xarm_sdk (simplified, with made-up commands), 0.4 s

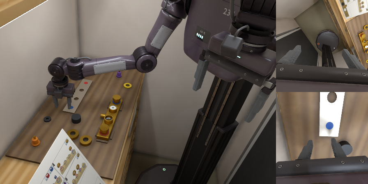R 502 -408 61, 0 0 -100, -81 58 0, 48. L 358 231 530, 0 0 -100, 20 -98 0, 110. Base. Camera 728 425 809, -49 -62 -61, -83 54 11
right.set_servo_cartesian([502.4, -407.5, 61.0, 179.9, -0.3, -125.6])
right.set_gripper_position(374)
left.set_servo_cartesian([357.9, 231.3, 530.3, -180.0, 0.1, 11.3])
left.set_gripper_position(850)
base.move(0.0, 0.0, 0.0)

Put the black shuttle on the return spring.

right.set_servo_cartesian([500.0, -408.1, 62.3, 179.9, -0.3, -125.7])
left.set_servo_cartesian([354.3, 231.5, 531.4, -179.9, 0.0, 11.2])
base.move(55.9, 44.5, 0.0)
